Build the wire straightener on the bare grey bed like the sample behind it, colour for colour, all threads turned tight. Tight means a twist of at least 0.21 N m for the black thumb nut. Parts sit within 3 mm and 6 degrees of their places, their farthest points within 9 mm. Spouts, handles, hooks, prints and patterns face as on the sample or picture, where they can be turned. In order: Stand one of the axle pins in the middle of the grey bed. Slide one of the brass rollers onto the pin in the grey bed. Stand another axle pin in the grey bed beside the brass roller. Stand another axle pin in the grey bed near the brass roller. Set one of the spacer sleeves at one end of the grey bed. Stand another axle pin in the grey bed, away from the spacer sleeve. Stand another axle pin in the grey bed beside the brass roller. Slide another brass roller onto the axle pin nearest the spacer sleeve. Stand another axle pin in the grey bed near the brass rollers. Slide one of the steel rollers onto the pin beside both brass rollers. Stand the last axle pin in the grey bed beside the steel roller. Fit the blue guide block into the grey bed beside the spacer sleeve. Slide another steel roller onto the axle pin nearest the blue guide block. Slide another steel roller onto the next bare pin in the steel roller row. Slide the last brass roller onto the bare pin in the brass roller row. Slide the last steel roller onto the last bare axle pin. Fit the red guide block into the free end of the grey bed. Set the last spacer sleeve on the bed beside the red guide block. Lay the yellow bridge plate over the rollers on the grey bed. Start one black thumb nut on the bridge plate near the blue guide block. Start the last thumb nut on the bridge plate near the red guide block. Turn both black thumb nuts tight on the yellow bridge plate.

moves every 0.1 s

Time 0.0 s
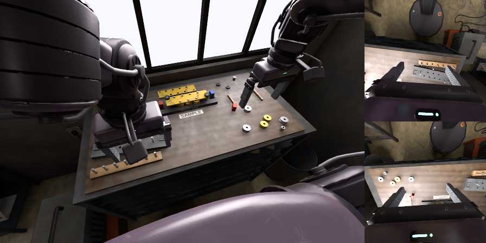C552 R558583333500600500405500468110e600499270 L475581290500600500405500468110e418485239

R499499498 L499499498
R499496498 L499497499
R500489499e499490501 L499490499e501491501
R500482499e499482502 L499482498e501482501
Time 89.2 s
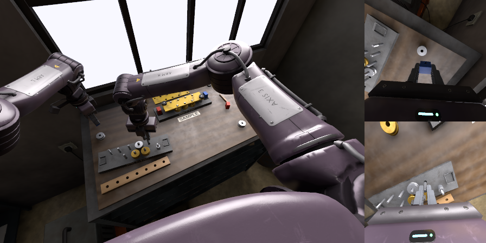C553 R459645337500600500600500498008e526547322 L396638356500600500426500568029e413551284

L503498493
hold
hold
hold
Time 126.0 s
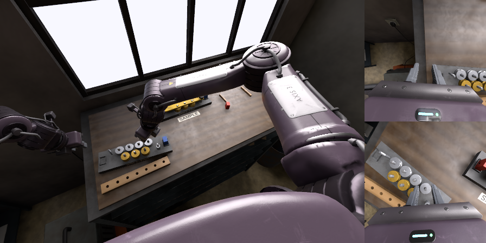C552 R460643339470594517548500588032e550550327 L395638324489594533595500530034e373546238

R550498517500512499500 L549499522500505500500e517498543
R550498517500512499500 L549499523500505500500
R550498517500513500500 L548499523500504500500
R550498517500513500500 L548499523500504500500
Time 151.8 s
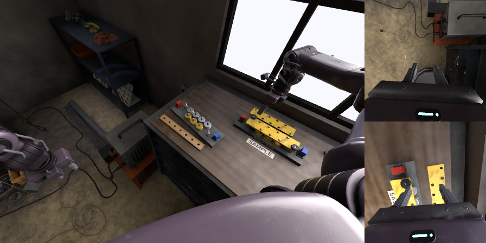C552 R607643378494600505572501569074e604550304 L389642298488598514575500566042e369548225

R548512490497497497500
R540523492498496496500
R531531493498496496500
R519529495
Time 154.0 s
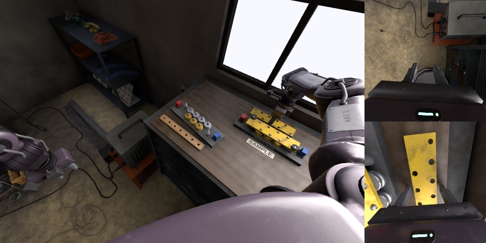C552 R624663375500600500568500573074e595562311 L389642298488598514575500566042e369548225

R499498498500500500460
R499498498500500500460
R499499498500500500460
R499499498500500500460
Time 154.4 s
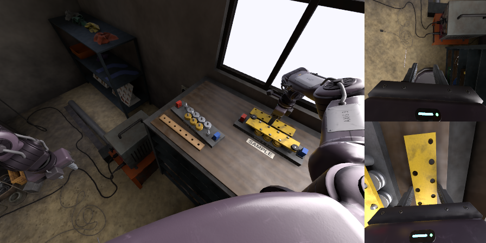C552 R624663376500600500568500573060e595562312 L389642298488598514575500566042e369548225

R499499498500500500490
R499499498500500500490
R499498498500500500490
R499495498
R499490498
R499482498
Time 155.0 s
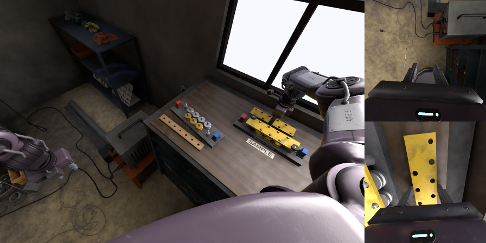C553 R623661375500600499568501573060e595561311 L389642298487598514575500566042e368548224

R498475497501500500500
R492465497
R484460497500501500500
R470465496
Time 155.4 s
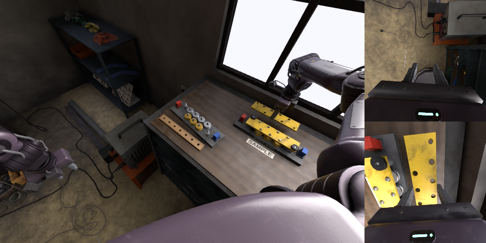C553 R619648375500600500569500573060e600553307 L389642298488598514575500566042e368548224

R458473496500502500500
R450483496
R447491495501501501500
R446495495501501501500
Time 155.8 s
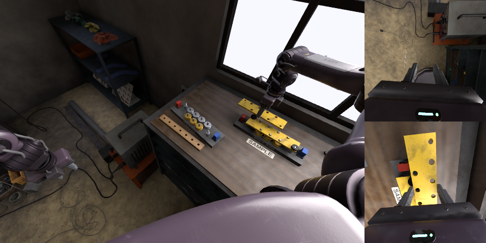C553 R597643373500600500570500571060e605549303 L389642298488598514575500566042e369548224

R447496495500501501500
R447497495500501500500
R447496495500502500500
R446496495
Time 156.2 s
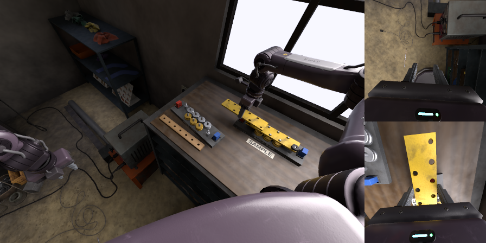C553 R574643372500600500573500569060e601550306 L389642298488598514575500566042e369548225

R446496495500501500500e480496517
R447496495500501500500
R448496495
R448497495500501500500
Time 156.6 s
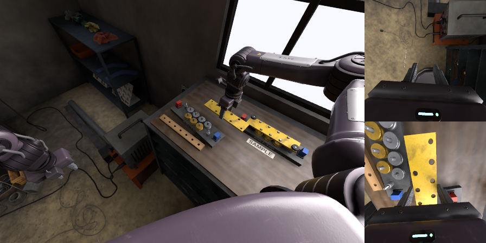C553 R550643370500600500574500568060e593549313 L389641298488598514575500566042e369548224

R448496496
R447496495500501501500e467499518 Le501500503
R447496494500502501500e463494517
R449496495e463494515
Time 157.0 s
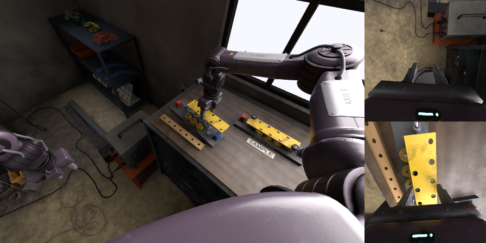C553 R527642369500600499575501566060e580548320 L389641298488598514575500566042e369548224

R453496496501501500500e463498513
R464498497e470503509
R475499497e477502506
R489499497
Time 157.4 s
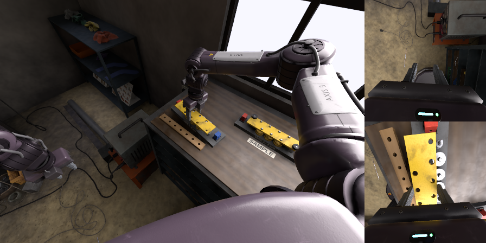C553 R512642368500600500576500565060e568547324 L390641298488598514575500566042e370547224

hold
hold
hold
hold
hold
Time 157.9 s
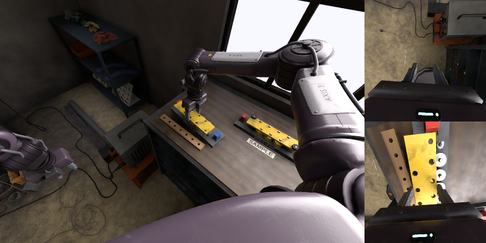C553 R512642368500600500576500565060e567547325 L389641298488598514575500566042e369547224

R501497499
R502497499
hold
hold
hold
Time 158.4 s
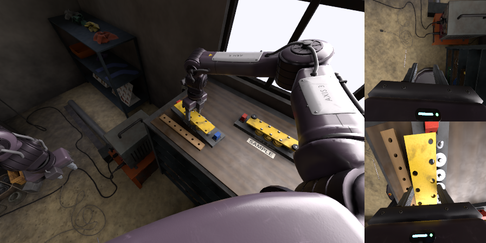C553 R512643368500600500576500565060e567547325 L389641298488598514575500566042e369547224

R508498504500501500500
R514500509
R513501509
R508500505
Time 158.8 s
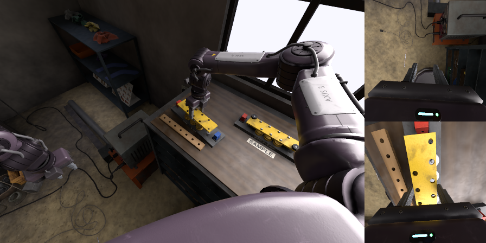C553 R517644372500600500576500564060e568548324 L389641298488598514575500566042e369547224

R504499502
R501499499
R500499498
R500500498
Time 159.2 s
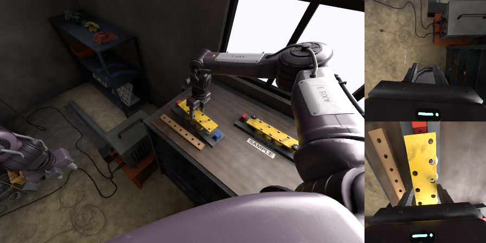C553 R517645372500600500576500564060e568549324 L389641298488598514575500566042e370547224

R501501499
R501502499
R501501498
hold
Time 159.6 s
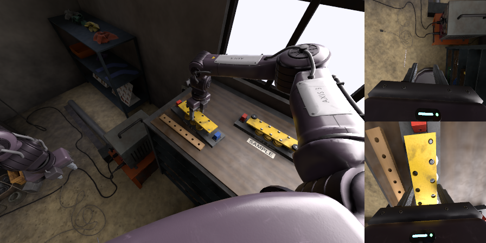C553 R517647372500600500576500564060e568550324 L389641298488598514575500566042e369547224

hold
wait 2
R500499499
R500501499
R501503498
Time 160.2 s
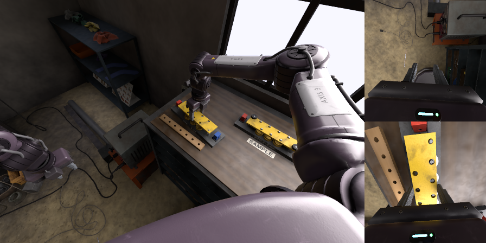C553 R517648372500600500576500564060e567550325 L389641298488598514575500566042e369547224

R501503498
R501502498
R501503499500500500510
R501502499
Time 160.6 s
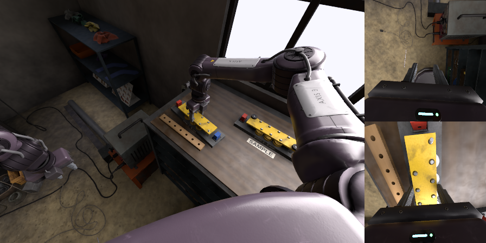C553 R517650373500600500576500564060e567551325 L389641298488598514575500566042e369547224

hold
hold
hold
hold
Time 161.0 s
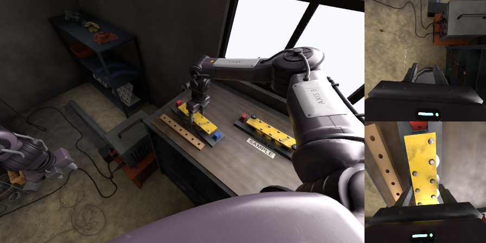C552 R517651373500600500576500564070e567552325 L389641298488598514575500566042e370547225

R501498498
R501490498
R503482499500500500472
R517482498500501500500
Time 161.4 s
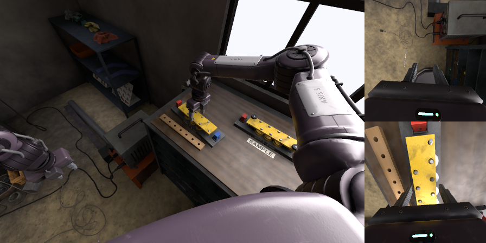C552 R518647373500600500577500564070e568550325 L389641298488598514575500566042e370547225

R534486498500502500500
R548491498500502500500
R554496497500502500500
R556499497500502500500
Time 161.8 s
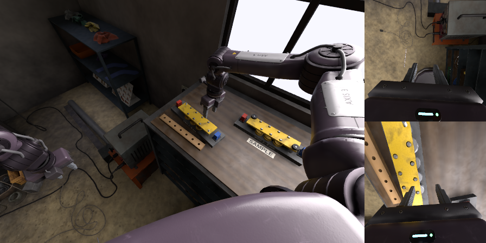C552 R536643372500600500578500562046e583547320 L389641298488598514575500566042e369547225

R555499497500502500500e530498484
R555499497500503500500e526497484
R554499497500503500500 Le500503502
R554498497500502500500
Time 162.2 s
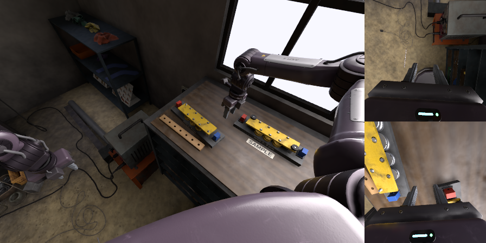C552 R558644371500600500581500559042e596548311 L389642298488598514575500566042e369548225

R555497497500502500500
R555498497500502500500
R555499497500502499500
R554498497500503499500
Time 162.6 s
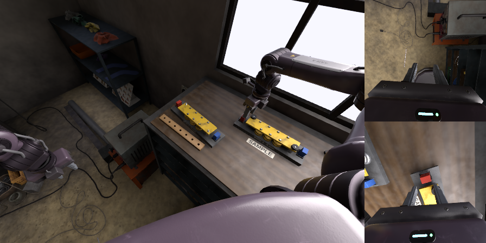C552 R585643370500600500583500557042e605549303 L389641298488598514575500566042e369548225

R553498497500503500500e507499492
R554498497500502500500
R554498497500502499500
R553499497500502499500
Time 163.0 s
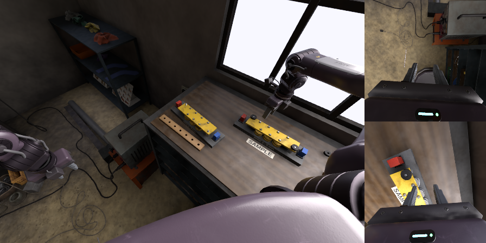C552 R610643370500600500585500553042e608549299 L389642298488598514575500566042e369548225

R550498497500502500500
R539498497501502500500
R526499498
R513499498500501499500
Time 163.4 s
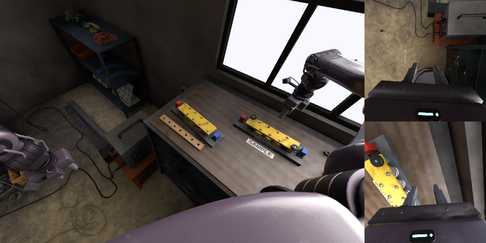C552 R628643369499600500586501551042e607551301 L389642298488598514575500566042e369548225

hold
hold
hold
hold
hold
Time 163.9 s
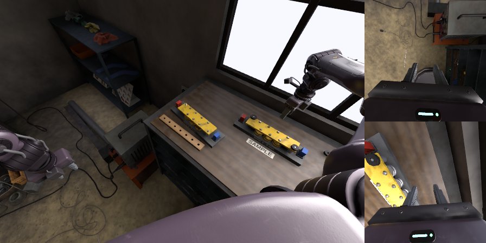C552 R629643369500600500586500551042e607551301 L389642298488598514575500566042e369548225

hold
R498498498
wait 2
R499499498
hold
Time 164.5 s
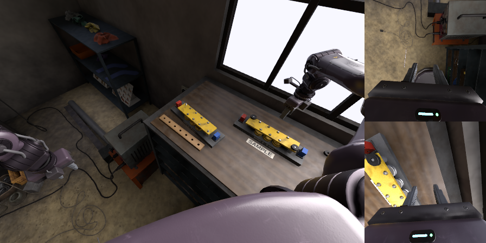C552 R628643369500600500586500551042e607551301 L389642298488598514575500566042e369548225

B498499495
B493495481
B487491464
B481488450
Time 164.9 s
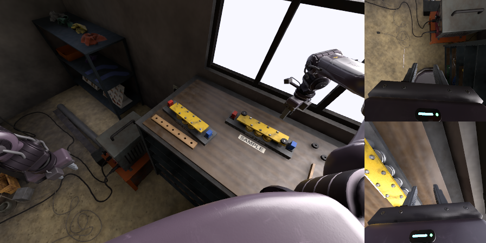C553 R629642368501600500586500551042e606550303 L390642297488598514575500566042e370548222

B478486444
B479486446
B483489456
B490494472
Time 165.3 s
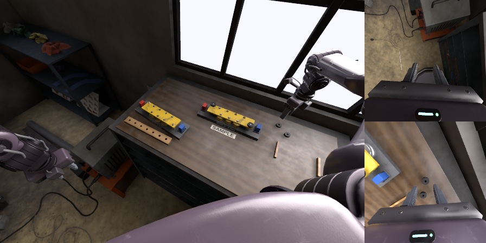C552 R627643369499600500586500550042e603551303 L388641298487598514575501566042e366548225

hold
hold
hold
hold
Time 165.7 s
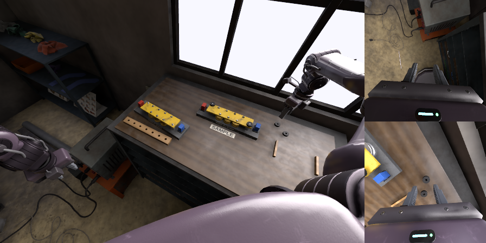C553 R628642369501600500586500551042e608550301 L389643298488598514575500566042e370548225

hold
hold
hold
hold
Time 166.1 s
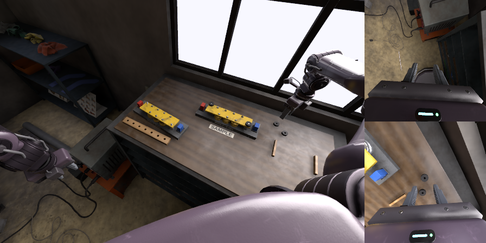C552 R628643369500600500586500551042e606551301 L389642298487598514575500566042e368548225

hold
hold
R498517499
R498535500
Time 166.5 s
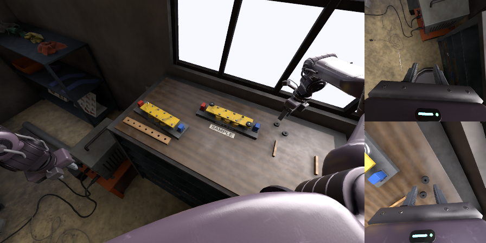C552 R628648369500600500586500551042e606552302 L389642298488598514575500566042e369548225

R498536501
R497528501
R498517499
R499508498
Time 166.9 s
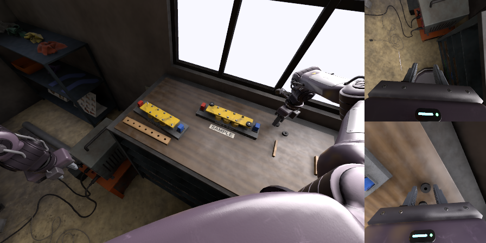C553 R627660370500600500586500551042e602558305 L389642298488598514575500566042e369548225

R499504498
R499505498
hold
hold
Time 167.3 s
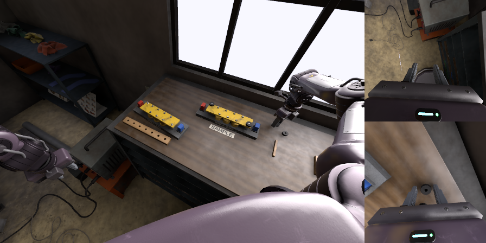C552 R627662370500600500586500551042e602559306 L389642298488598514575500566042e369548225

hold
R500498499500500500460
R500499498500500500460
R499499498500500500460
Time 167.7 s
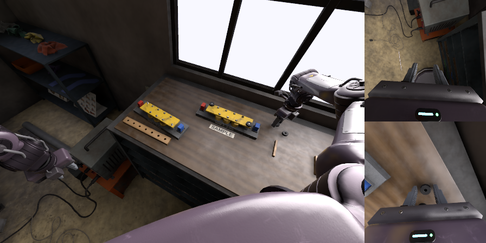C552 R627662370500600500586500551041e601559306 L389642298488598514575500566042e369548225

hold
R499498499500500500472
hold
R499495498 L498498499500498500500
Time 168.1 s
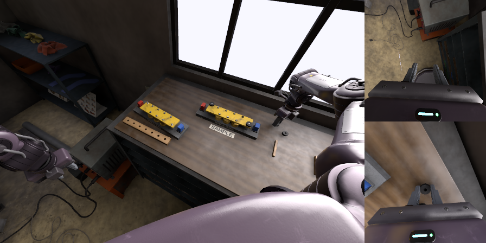C552 R627662370500600499586500551026e601559306 L389642298488598514575500566042e369548225

R499490498 L495496500500493499500
R494481497501496500500 L491495501500488499500
R487470496501490500500 L487496501499485499500
R475466496500486500500 L485497502499483499500
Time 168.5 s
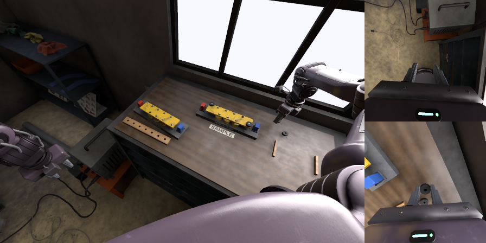C552 R623652369500600501581500559026e605554302 L385640299487599510561500579042e369548226

R462469495499483500500 L484498503499482499500
R453475494499482500500 L483499503499482499500
R448481494500482500500 L484500503500481498500
R447487493500482500500 L485500503500481498500
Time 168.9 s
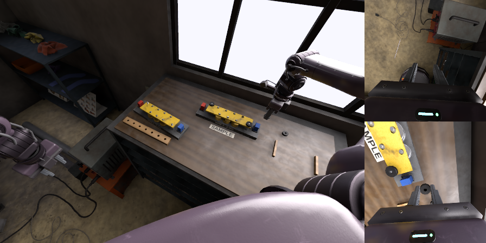C552 R602642368500600500561499579026e610550297 L378640301487599505535500594042e370548229

R447491492500481500500 L484499502499482499500
R447495492500481500500e492493509 L484499502499482499500
R446497492499482501500 L485500503500482498500
R446498492499482501500 L485500503500482498500
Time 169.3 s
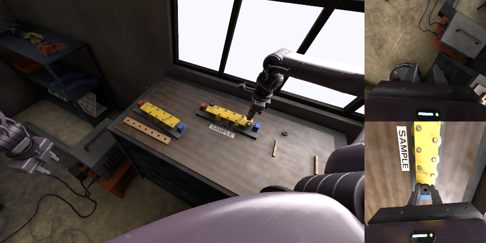C552 R581640365500600500539500592026e608547300 L372640303488599501511500599042e370549232

R447500490500482500500 L485500503500482499500
R447499490500481500500 L485499503500482499500e503498511
R447499489500481501500 L485499503501482499500e504493513
R447499488500482501500 L485499504501482499500e504495513
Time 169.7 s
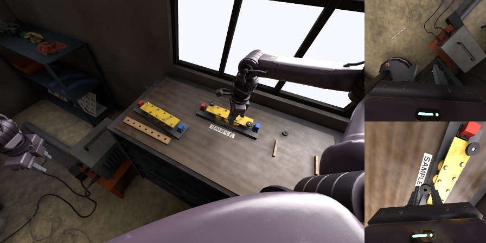C552 R555641360500600500508500600026e601546307 L364640305491600498479500598042e371547236

R448499487500482500500 L485499503501482498500e504499513
R449499486500481500500 L486499503501482498500
R448499486500481501500 L486499503501482499500
R448499485500482501500e466495520 L485500503500482499500
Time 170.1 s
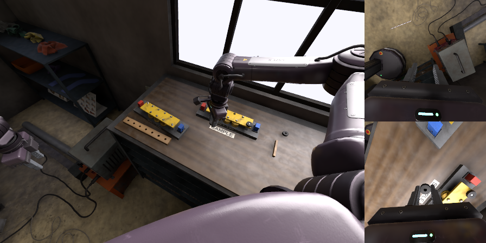C552 R535641356500600500482500598026e591545315 L359640307494600497456500590042e373547239

R449499484500482500500 L486499504501482499500
R450499483500482500500 L486499504501482499500e505497513
R450500482500482500500 L486499503501482499500
R450499482500481500500 L486498504501482499500
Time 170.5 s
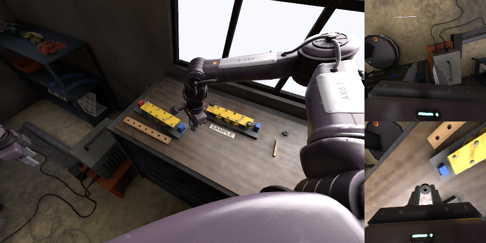C552 R508640347501600500452500588026e575543322 L351640309497600497430500571042e374547243

R451499482500481501500 L486499503501481499500
R450499481500482501500 L486500504502482499500
R450499480500482500500 L487501504502482499500
R452500480500482500500 L487502504501482500500
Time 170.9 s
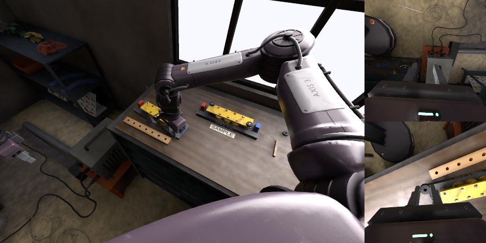C552 R486640339501600500429501570026e556543326 L344641311500600498413501548042e376549247

R453500481500482501500 L488503504501482500500
R460499483500484501500e459499497 L491503503501485500500
R471499487500489500500e468498496 L495503501501489500500
R483499492500493501500e478498496 L499503500501493500500
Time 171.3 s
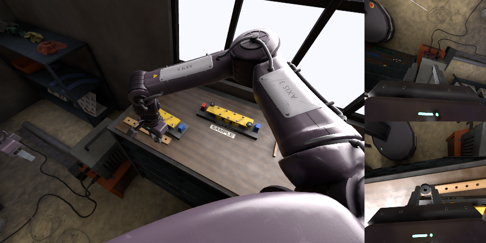C552 R470641333501600500416501554026e539543325 L340643313501600500404501529042e379553252

Re491500498
hold
hold
hold
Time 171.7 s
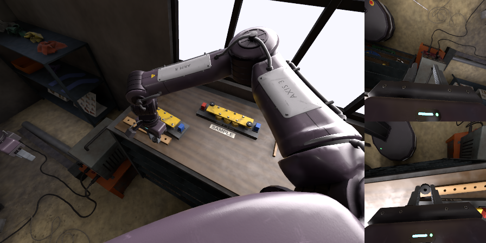C552 R469640333500600500415500553026e537542325 L340643313500600500404500528042e379553253

hold
L502499497
R502500500 L504498497
R503500500
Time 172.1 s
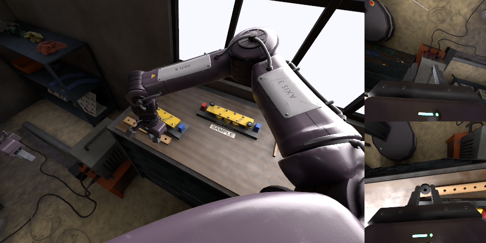C552 R469641333500600500415500553026e538542325 L341643313501600500404501528042e379553252

hold
hold
hold
hold
B500500497
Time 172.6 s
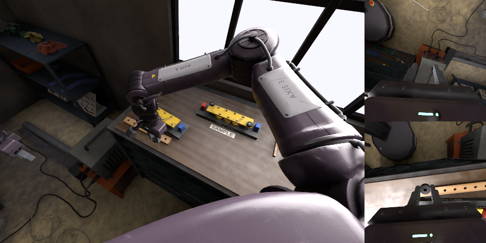C552 R469641333500600500415500553026e538542325 L340643313501600500404501528042e379553252

B500500491
B500500485
B500500479
B500500474
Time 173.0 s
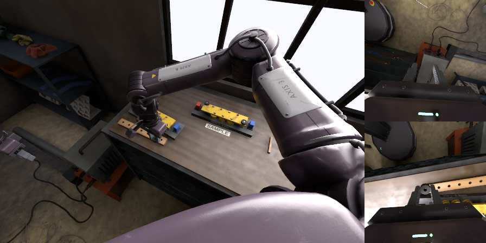C552 R469641333500600500415500553026e537542326 L341643313501600500404501528042e379553251

L503499499 B500500468
B500500463
B500500458
B500500453
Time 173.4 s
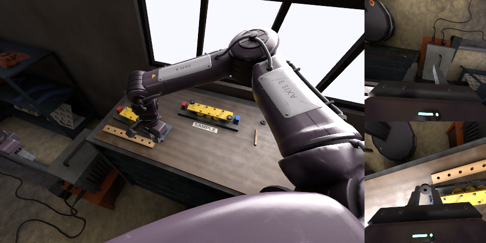C552 R469641333500600500415500553026e536542326 L341643313501600500404501528042e378553250

B500500447
B500500443
B500500439
B500500435
